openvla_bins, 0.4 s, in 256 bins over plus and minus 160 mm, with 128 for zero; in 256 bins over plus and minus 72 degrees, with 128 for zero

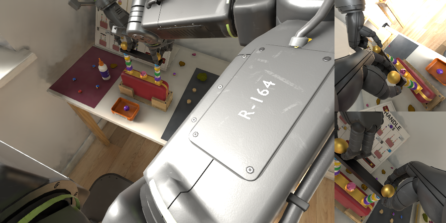R -31 -175 550, -4 51 86, 33 -81 49, 19, tips 8 21 104, 20 55 105, 5 52 103, -8 36 47, -18 35 43. L -141 -223 573, -5 49 87, -85 -48 21, 29, tips 13 -18 104, 20 -60 105, 5 -61 105, -8 -33 53, -18 -33 48. Base. Camera 644, 4 -50 -87

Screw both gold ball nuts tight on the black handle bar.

128 129 128 132 93 68 108 130 124 128 128 132 128 128 138 129 128 126 134 128 127 132 127 130 127 131 93 67 110 128 127 128 128 127 127 128 128 128 128 128 129 127 128 129 128 128 128
